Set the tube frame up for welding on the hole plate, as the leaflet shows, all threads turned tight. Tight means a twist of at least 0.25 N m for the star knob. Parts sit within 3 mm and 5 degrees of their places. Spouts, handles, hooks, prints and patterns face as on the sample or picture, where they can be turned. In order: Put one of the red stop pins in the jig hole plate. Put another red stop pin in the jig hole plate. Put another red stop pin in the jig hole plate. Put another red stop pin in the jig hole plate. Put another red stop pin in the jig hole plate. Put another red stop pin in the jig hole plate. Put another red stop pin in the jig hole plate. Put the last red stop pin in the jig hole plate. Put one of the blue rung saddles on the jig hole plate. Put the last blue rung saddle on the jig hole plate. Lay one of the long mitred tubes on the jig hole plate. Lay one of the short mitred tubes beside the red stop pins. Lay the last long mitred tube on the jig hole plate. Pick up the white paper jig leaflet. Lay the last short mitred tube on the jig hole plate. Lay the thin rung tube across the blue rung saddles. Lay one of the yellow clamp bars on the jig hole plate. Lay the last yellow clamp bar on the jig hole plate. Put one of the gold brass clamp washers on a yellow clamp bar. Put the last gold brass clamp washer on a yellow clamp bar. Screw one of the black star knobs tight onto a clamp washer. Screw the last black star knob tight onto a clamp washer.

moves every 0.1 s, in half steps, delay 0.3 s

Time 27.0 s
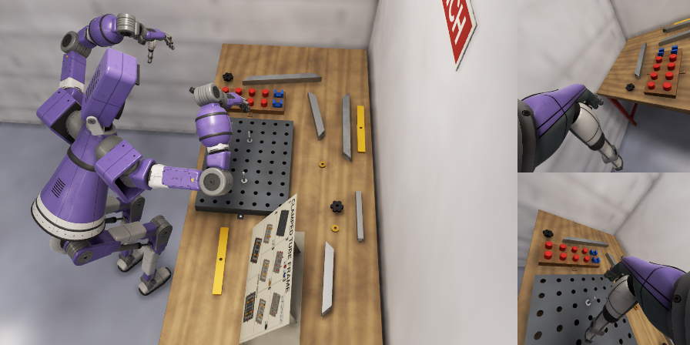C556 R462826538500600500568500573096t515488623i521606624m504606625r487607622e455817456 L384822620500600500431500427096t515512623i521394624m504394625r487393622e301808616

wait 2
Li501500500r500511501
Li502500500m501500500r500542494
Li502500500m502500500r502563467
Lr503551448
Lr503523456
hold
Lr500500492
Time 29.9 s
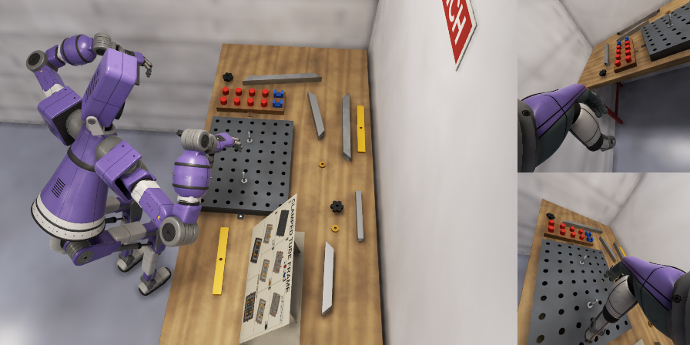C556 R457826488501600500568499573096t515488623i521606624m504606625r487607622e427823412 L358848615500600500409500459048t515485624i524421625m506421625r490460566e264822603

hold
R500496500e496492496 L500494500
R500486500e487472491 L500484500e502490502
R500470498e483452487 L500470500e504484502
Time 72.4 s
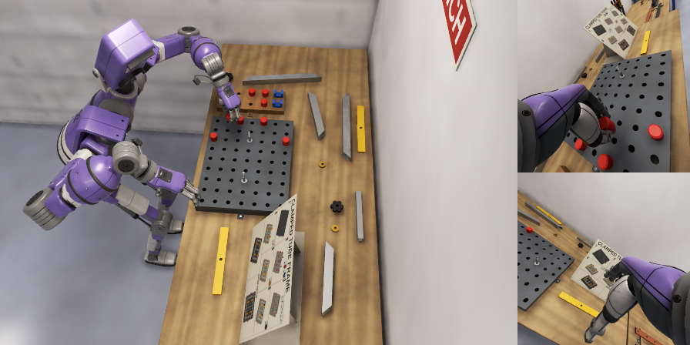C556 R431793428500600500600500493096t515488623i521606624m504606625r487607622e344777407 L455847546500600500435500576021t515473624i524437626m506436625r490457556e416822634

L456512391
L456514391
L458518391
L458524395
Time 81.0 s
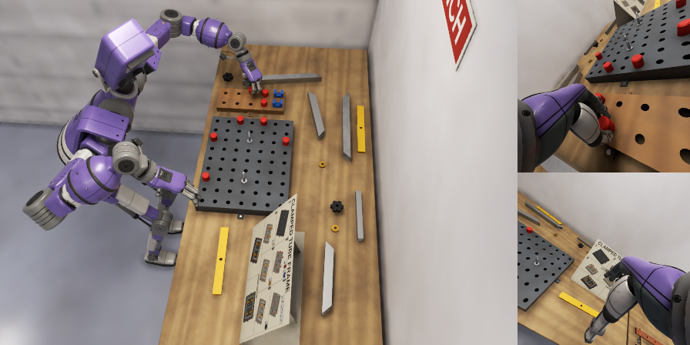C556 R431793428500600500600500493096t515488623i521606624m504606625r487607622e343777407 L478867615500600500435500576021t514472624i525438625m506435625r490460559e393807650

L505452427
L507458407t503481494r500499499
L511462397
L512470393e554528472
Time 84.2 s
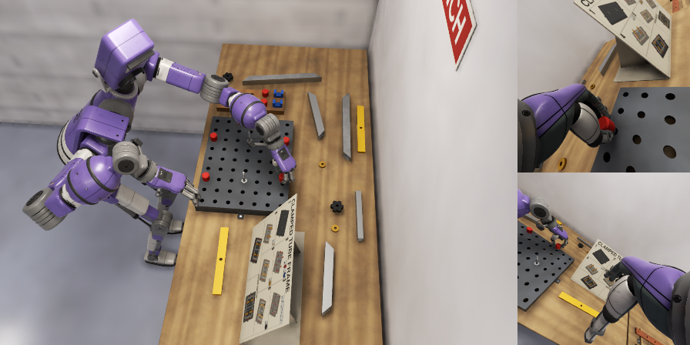C556 R431793428500600500600500493096t515488623i521606624m504606625r487607622e343777407 L511862492500600500435500576021t515472624i524437626m507435625r489457555e445818564

L500512500
L500512500
L500512500
L500512500
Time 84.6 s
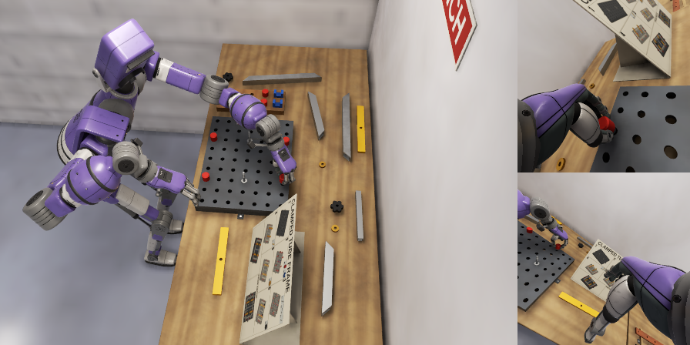C556 R431793428500600500600500493096t515488623i521606624m504606625r487607622e343777407 L511864492500600500435500576021t515472624i524437626m507435625r489457555e445819564

L500512500t502481494
L500510500
L500510500
L500510500
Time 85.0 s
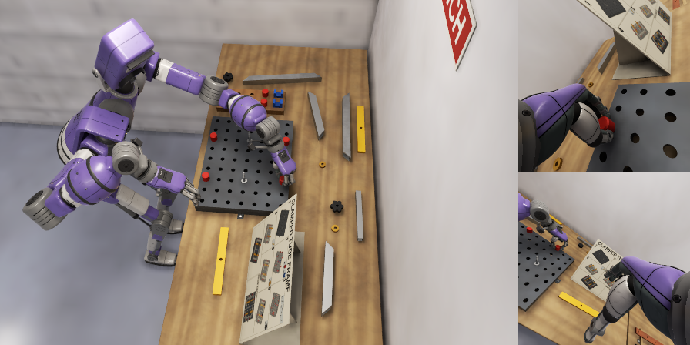C556 R431793428500600500600500493096t515488623i521606624m504606625r487607622e343777407 L511867492500600500435500576021t515473624i524437625m507435625r489457555e444820563

L500512500
L500508500
L500504500
hold
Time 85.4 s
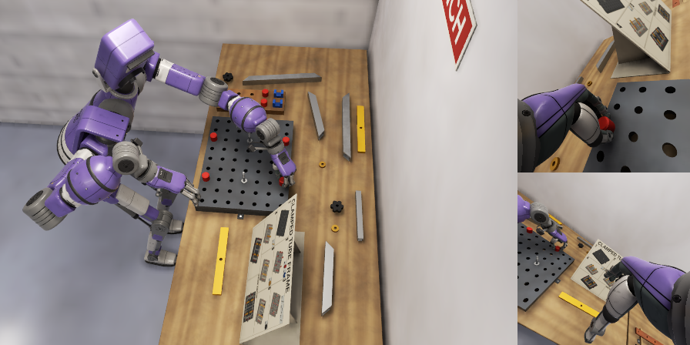C556 R431793428500600500600500493096t515488623i521606624m504606625r487607622e343777407 L511869492500600500435500576021t515473624i524438625m507436625r489457555e444821563

hold
Lt501490498i499505499m499504499
L500498500t500501500i500501500m500501500
L500492502i500499500m500499500
L500484502t500501500i500499500m501498500
L500470502t500501500i500498500m500498500
L500456504t500502500i500498500m500497500e513476511
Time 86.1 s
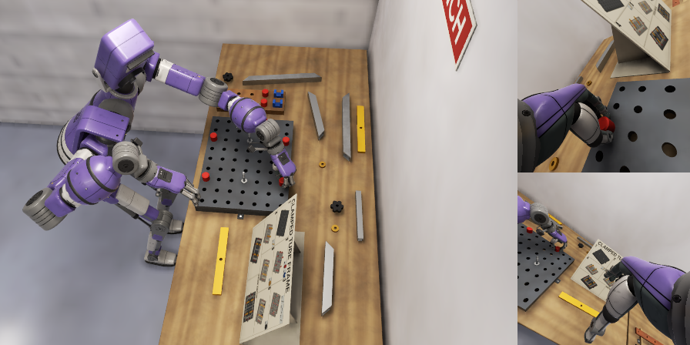C556 R431793428500600500600500493096t515488623i521606624m504606625r487607622e343777407 L511868492500600500435500576025t515475624i524436626m506434625r489457555e444821563

L497448518t500508500i500489499m500492500r500501504
L495446538500502500500t500511500i499486500m500489500r500501505
L488454563500506502500t500508500r500501506
L486462581500506502500r501501505
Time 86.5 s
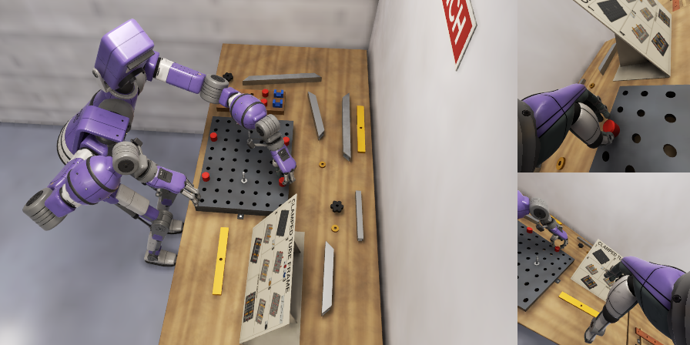C556 R431793428500600500600500493096t515488623i521606624m504606625r487607622e343777407 L511859494500600500435500576036t515479624i524429625m507428625r489458557e446818567

L483478597500506502500i500499500m500498500r501501505
L482488606500508500500
L480494614500508500500r500501502
L478500612500508502500
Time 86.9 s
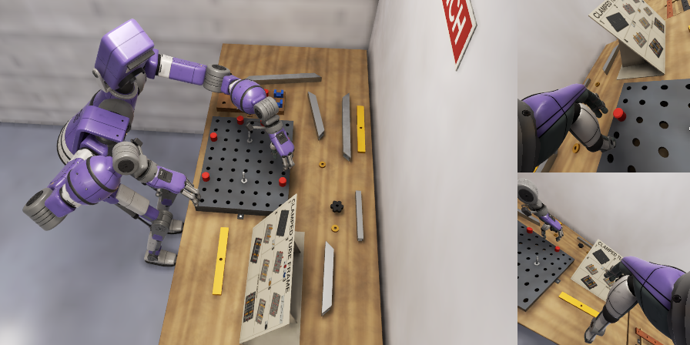C556 R431793428500600500600500493096t515488623i521606624m504606625r487607622e343777407 L508852511500600500438500579049t515485624i524421626m507421626r490459564e446818583

L480500612500508502500r500500501e471502592
L480500612500508502500
L480500612502508502500
L480500612502508502500
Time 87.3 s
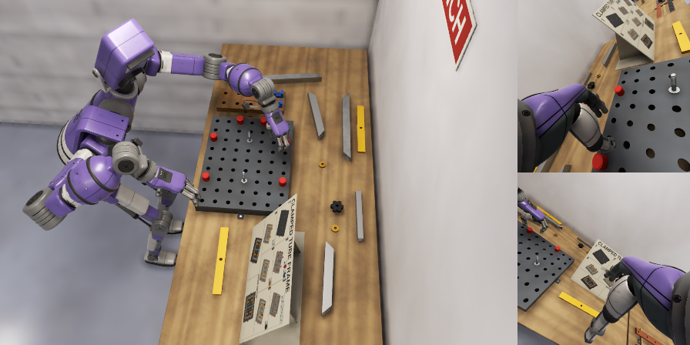C556 R431793428500600500600500493096t515488623i521606624m504606625r487607622e343777407 L504852532501600500442500582049t515486624i524421626m507421626r490460566e440821603

L480498612500508502500
L480500610500508502500
L480500612500508500500
L480504612500508500500
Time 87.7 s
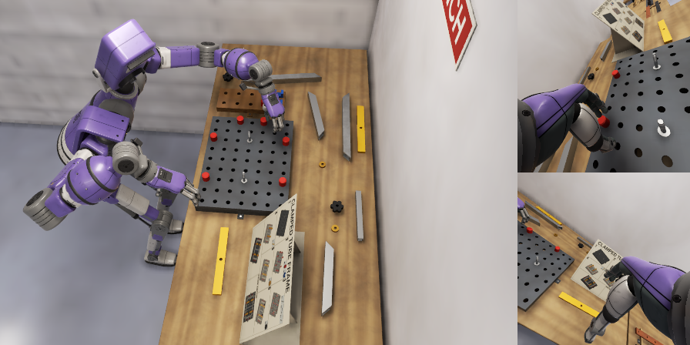C556 R431793428500600500600500493096t515488623i521606624m504606625r487607622e344778407 L500852555500600500447500585049t515486624i524421626m507421626r490459566e432820619

L482512612500508502500e454484553
L481522602500508502500
L483532597500506500500
L484542585500506500500
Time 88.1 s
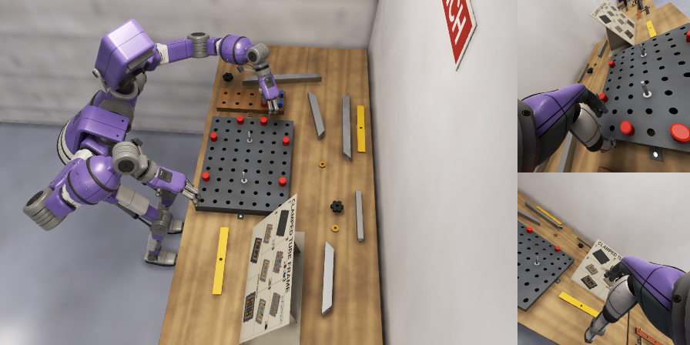C556 R431793428500600500600500493096t515488623i521606624m504606625r487607622e344778407 L495853577500600500452500588049t515486624i524421626m507421626r490459566e422818631

L489544567
L491542547502504502500
L496532526
L499522512
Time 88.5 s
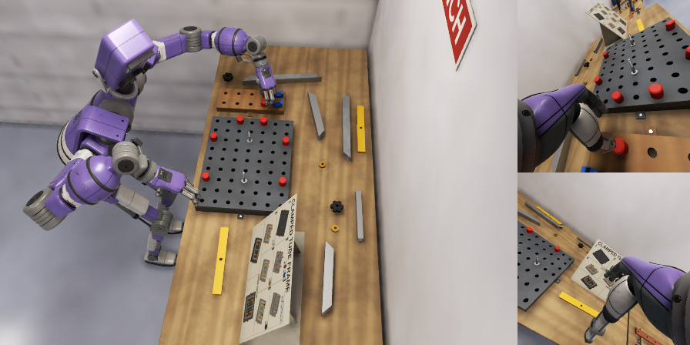C556 R431792428500600500600500493096t515488623i521606624m504606625r487607622e344778407 L492860595500600500456500590049t515486624i524421626m507421626r490459566e414818637

L500512502500500500500
hold
L500500500
hold
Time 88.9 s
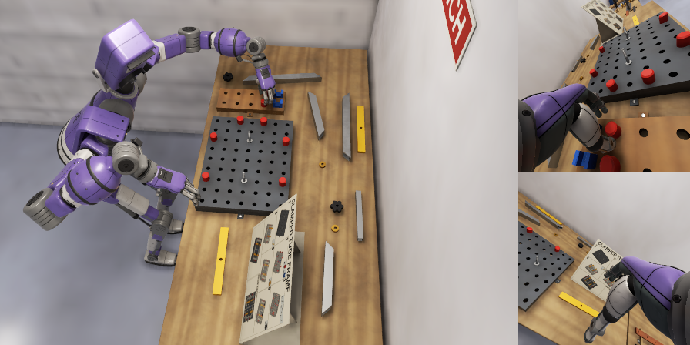C556 R431793428500600500600500493096t515488623i521606624m504606625r487607622e344778407 L492865599500600501457499590049t515486624i524421626m507421626r490459566e413819638

L500500500t500497500i500503500m500503500
L498508500t500495500i500505500m500505500
L498518500t500495500i500506500m500505500
L500526502498500498500t500496500i500506500m500505500
L500528500t500496500i500506500m500506500
L500526500t500496500i500506500m500505500
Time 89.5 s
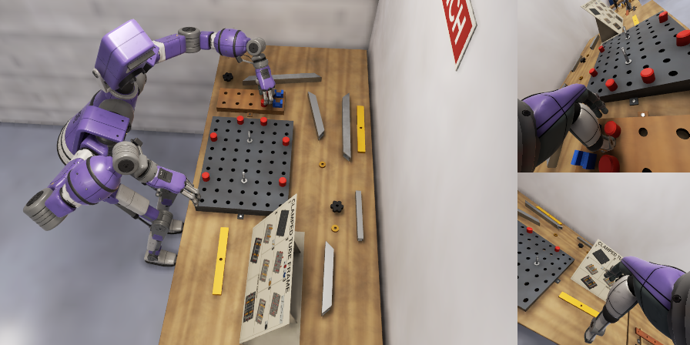C556 R431793428500600500600500493096t515488623i521606624m504606625r487607622e344778407 L491866599500600501457499590043t515482624i524425626m507425626r490459566e413820638

L500518500t500496500i500507500m500506500
L500510500t500496500i500507500m500506500
Lt500496500i500502500m500506500
Lt500495500m500501500
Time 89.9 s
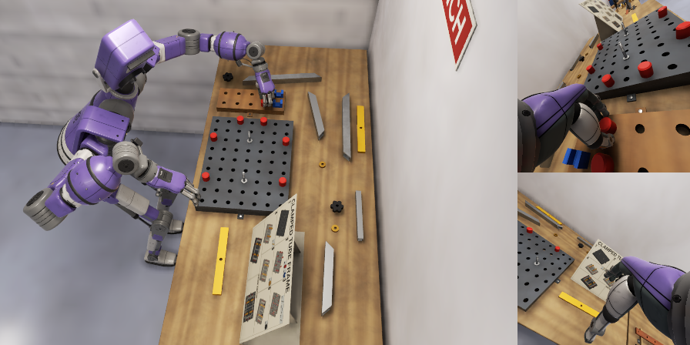C556 R431793428500600500600500493096t515488623i521606624m504606625r487607622e344778407 L492872599500600500457501590031t515478624i524432626m507431626r490459566e412822637

Lt500495500i500500499
Lt500496499i499506499m500504499
Lt501489497i499511498m499509497r500500497
Lt501484495i498513496m499512495
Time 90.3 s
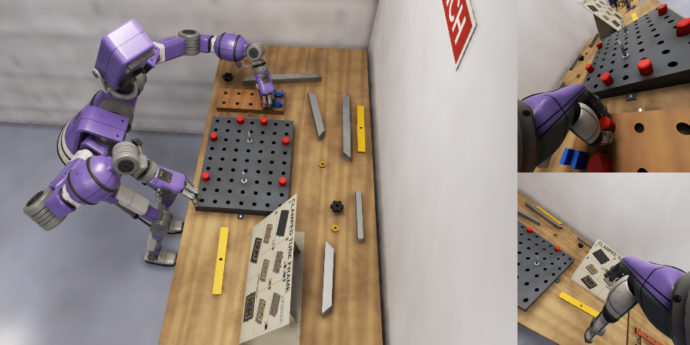C556 R431793428500600500600500493096t515488623i521606624m504606625r487607622e344778407 L492872599500600500457500590024t515473625i524434626m507434626r490459566e412822637

Lt502482494i498512496r500500497
L498494502t502481494i498512496r500500497
L500484502r500500497
L500466502r500500497
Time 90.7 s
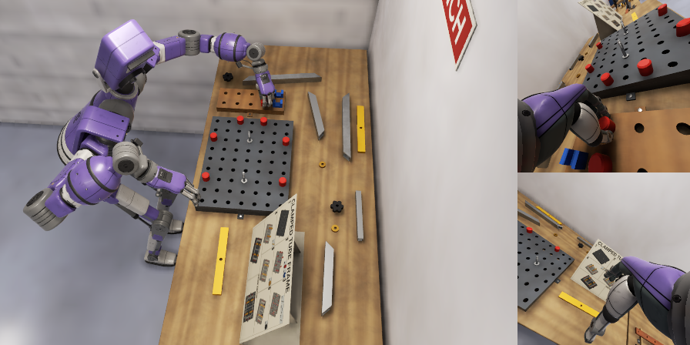C556 R431793428500600500600500493096t515488623i521606624m504606625r487607622e344778407 L492872599500600500457501590021t515473624i524437626m506437625r490459563e412822637

L498450498r500500497
L493440486500496500500
L486438471500492500500r500499497
L476440448500488500500t502483495i498510497m500508497e491474515
